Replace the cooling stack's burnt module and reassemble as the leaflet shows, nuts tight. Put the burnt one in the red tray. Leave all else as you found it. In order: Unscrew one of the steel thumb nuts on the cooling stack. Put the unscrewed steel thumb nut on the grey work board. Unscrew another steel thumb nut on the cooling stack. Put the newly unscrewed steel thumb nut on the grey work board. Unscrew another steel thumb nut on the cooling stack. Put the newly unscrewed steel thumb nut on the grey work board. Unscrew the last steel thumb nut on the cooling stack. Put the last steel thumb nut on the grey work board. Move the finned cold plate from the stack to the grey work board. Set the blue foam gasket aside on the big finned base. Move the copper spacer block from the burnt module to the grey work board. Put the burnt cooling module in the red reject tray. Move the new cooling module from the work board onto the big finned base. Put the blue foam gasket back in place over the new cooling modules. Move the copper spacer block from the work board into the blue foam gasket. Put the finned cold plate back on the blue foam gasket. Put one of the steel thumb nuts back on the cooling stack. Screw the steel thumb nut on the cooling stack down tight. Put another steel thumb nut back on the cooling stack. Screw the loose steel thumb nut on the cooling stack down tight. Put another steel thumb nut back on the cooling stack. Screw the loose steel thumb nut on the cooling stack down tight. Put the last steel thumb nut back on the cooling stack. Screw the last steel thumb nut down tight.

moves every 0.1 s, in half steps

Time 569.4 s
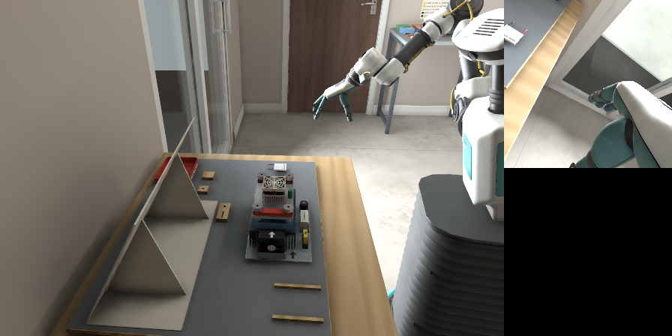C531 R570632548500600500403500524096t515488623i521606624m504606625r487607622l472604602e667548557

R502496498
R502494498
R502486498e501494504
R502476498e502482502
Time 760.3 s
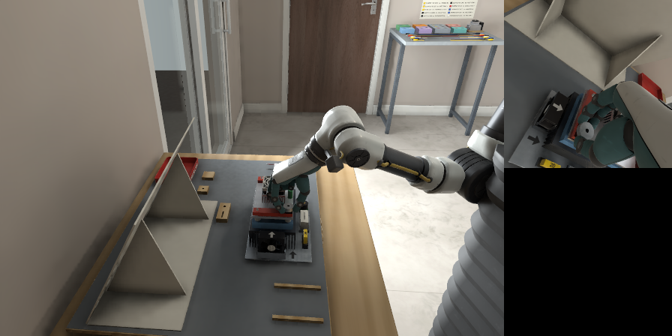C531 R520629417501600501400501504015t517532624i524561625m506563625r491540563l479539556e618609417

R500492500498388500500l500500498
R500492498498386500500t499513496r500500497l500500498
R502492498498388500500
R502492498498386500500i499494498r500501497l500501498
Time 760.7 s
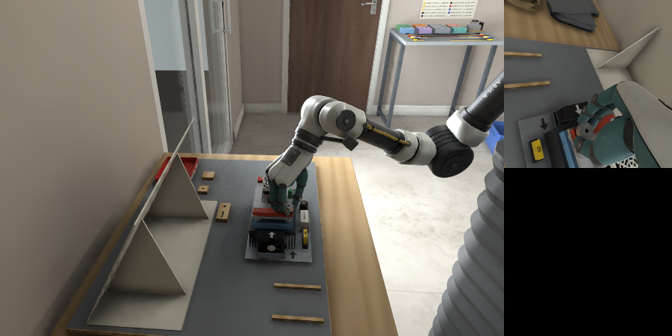C531 R520629417501600501428501431015t516532624i524561625m507562625r490540559l479540554e611605438

R500490498498384500500
R500490498498404500500
R501490496498448500500t499513496r500501498l500501498
hold
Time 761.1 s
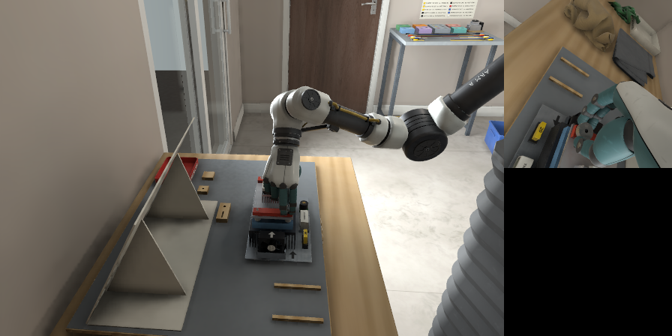C531 R520629417500600501483501402015t517531624i524561625m507562625r490541557l478541552e598597440

R502490498
Ri499495499r499502499
R504496497500500500500
hold
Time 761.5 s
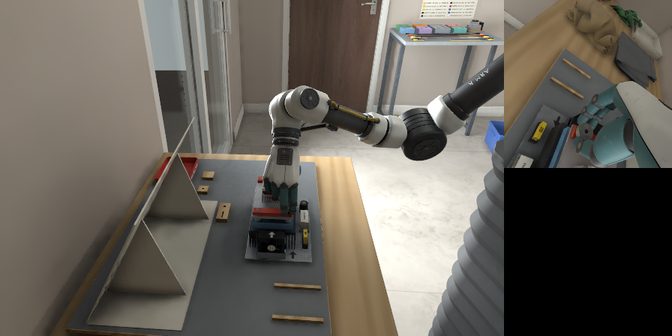C531 R520629417500600500484500401015t516531624i524560625m507562625r490543556l478542551e598597441

hold
hold
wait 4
R502494498500502500500t499510497i499497499m500495498
R500492498500510500500t500504499i500499499m500498499
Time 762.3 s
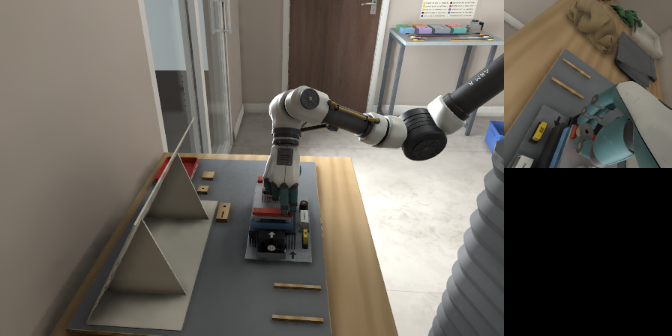C531 R520629417500600500483500401015t516531624i524560625m507562625r489543556l478542551e598597441

R500492498500542500500t500499500i500501500m500501500
R502494498500576502500t500497500i500503500m500503500
R504496499500594502500i500503500m500503500
R504498497500598500500m500503500
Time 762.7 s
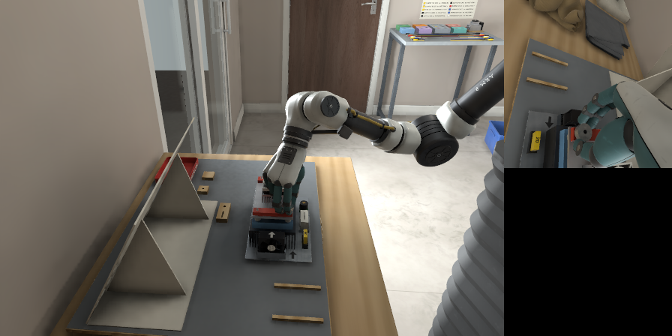C531 R520629417500600500449500414020t515528624i524563625m507564625r489543556l478542551e608603441

R502498498500596500500i500501500
R502500498502596500500i500502500r500498504l500499503
R502500498502596500500r500499503
R502500498502598500500r500498507l501498506
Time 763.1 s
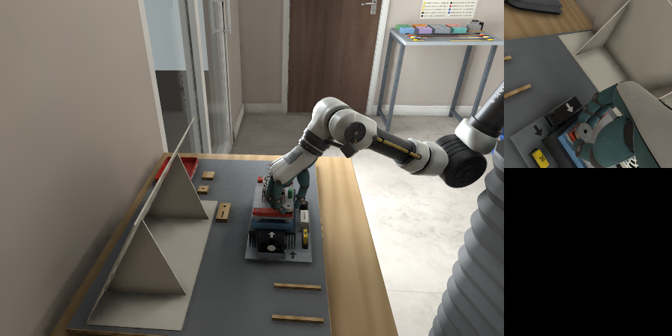C531 R520629417500600499403500476023t516528624i524565625m507566625r490542558l478541553e617609426

R502500498504596499500t499500500r500500504
R502500498504596499500r500500504l500500503
R502500498502598500500r500500502l500500502
R502500498502592500500r500500502
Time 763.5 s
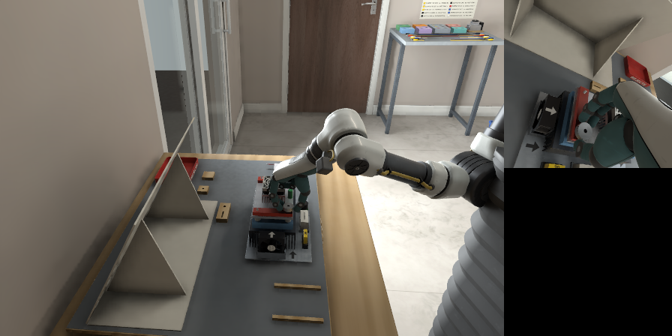C531 R520629417500600499410500544023t515528624i524565625m507566625r490542563l478540557e617608408

R502498498504558499500
Rr500500501l501500501
Rr500499501l501500501
hold
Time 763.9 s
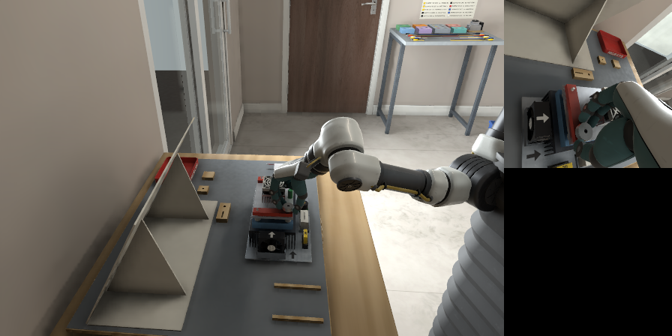C531 R520629417500600500424499565023t515528624i524565625m507566625r490541565l479539559e615606403

Rt500505500i500496500m500495500r500499501
R502498498500498498500
R502498498500496498500m500495500
R502498498500496500500t501501500i500501500m500499500
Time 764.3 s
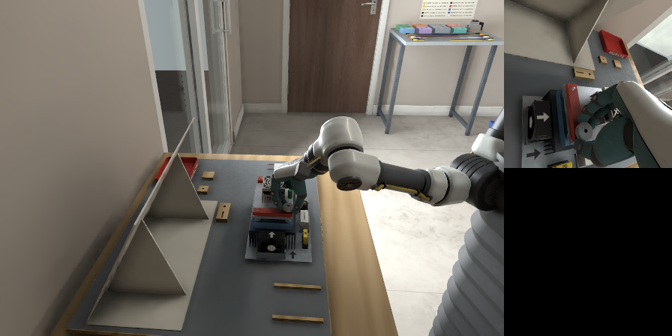C531 R520629417501600500423500564018t515530625i524563625m507563626r490540566l479539559e615606403

R502498498500488500500t501507498i499498499m499497498r500500499
R502498498498450500500t501512496i499495498m499495497r500500497l500500497
R502498500498410500500t502515495i499493498m499494497
R502496500500392500500t501513496r500500497l501500497
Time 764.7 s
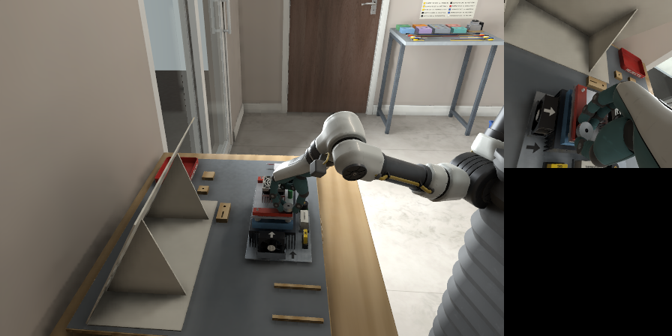C531 R520629417501600500406501534015t515532624i524563625m506561625r490540563l479539557e617608410

R502494500500392502500r500500497l501501498
R500494498498392500500i499493498l501501498
R500494498498390500500t499512496r500500497l500500498
R500492498498388500500l500500498
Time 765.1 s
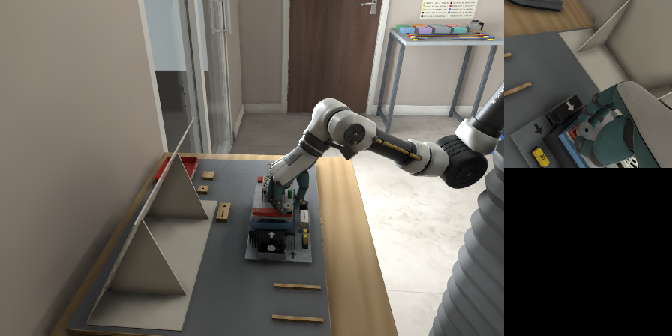C531 R520629417501600501405501467015t516532624i524562625m505561624r490540561l479540555e615608430

R502492498498386500500r500501497l500500498
R502494498498386498500
R500494498498388498500r500501498l500501498
R500492498498422500500
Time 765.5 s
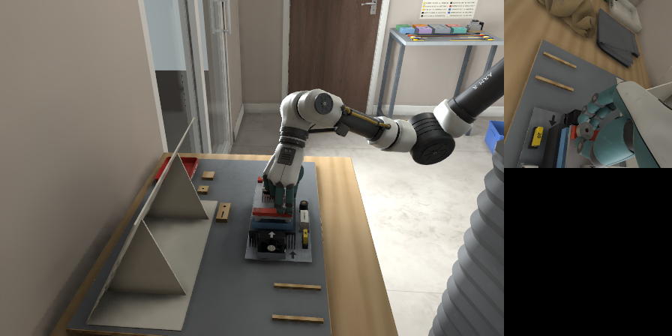C531 R520629417501600501468501405015t515532624i524562625m505561625r490541558l478540552e601599441

R501492496498466500500
Rt500511498i499495499m501495499r500501499l500501499
Rt499508498i499496499m501497499
R502496502500500500500
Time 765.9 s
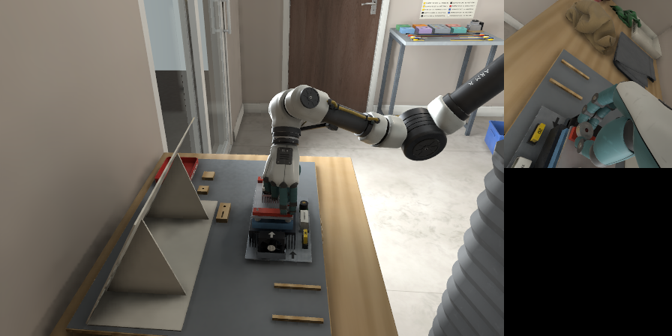C531 R520628416500600500483500401015t515532624i524562625m506562625r490542556l478542551e598597441

Rr500501499
hold
R502494498
R504490497
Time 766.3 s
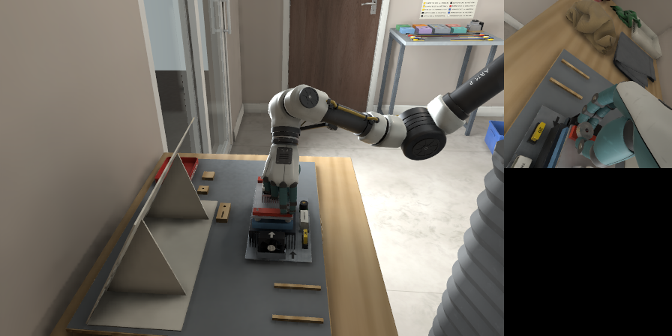C531 R520628417500600500483500401016t514532624i524562625m506563625r490543556l478542551e597597441

R504488497
R502490500
hold
hold
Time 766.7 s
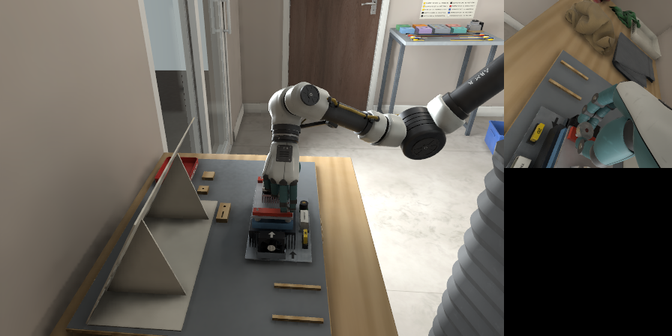C531 R520627417500600500483500401016t514532624i524562625m506563625r490543556l478542551e597597441

hold
R504478497500508500500
R504460499500518500500t501508498
R504450509500528500500
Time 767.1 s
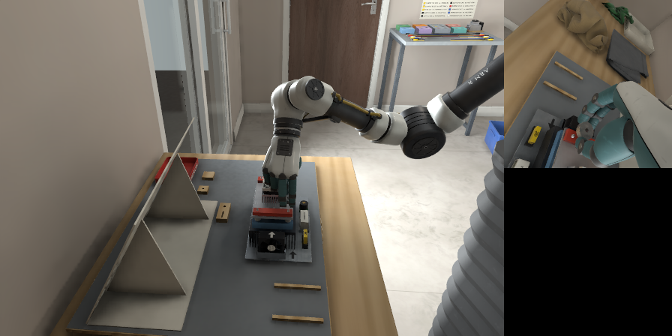C531 R520622417500600500475500403016t514532624i524562625m506563625r490543556l478542551e598597442

R504454520500534500500
R504466530500536500500
R504480538500538500500
R505492544500538500500
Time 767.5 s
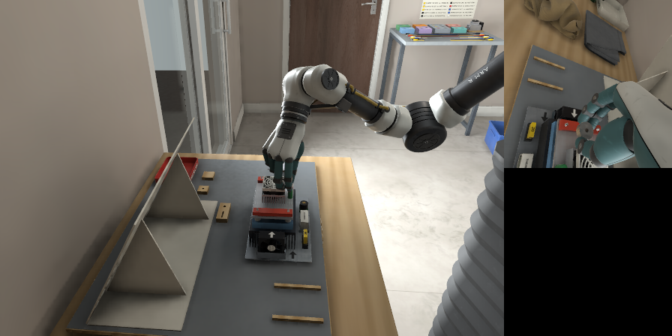C531 R520617423500600500454500411016t514532624i524562625m506562625r490543556l478542551e602597450

R505496546500540500500
R506498548500538500500
R506496548500538500500
R506496548502538500500
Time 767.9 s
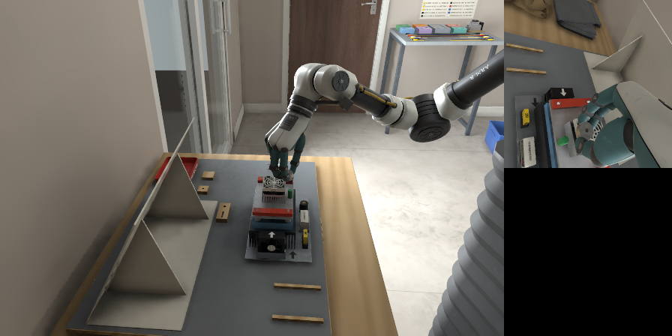C531 R521617434501600499428500430016t514532624i524562625m506562625r490543556l478542551e609596460

R505498546502538502500
R505498546500540502500
R505498546500540500500
R506500548500538500500t502508498
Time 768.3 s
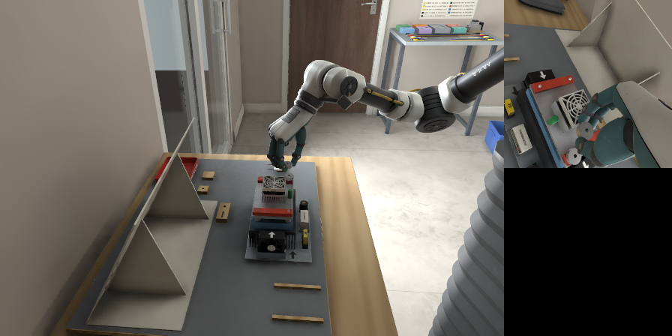C531 R521617445500600500412500453016t514532624i524562625m506562625r490543556l478542551e616594469

R506502550502538500500
R508506551502538500500
R511510553500538500500
R513516556500538500500
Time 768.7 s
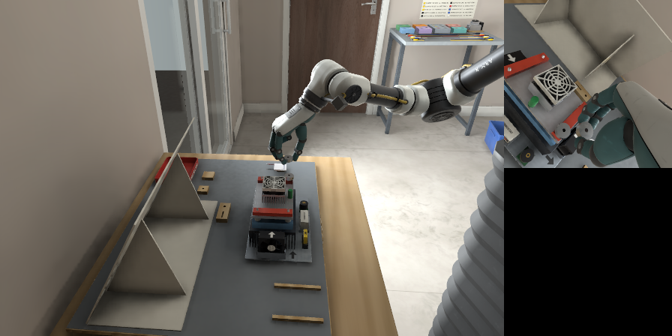C531 R523619456500600499402500480016t515532624i524562625m506562625r490543556l478542551e622590476

R516524560502538500500
R521544563502536500500
R525564562500534500500
R526582548500526500500
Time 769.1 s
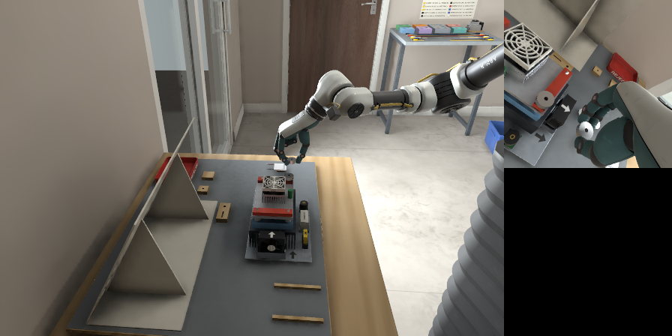C531 R527630469501600499400501505016t515532624i524562625m506562625r490543556l478542551e630587482

R527594531502516500500
R523600514t500509497i498494498
R519592504
R514570499500500502500t500508498i499495498
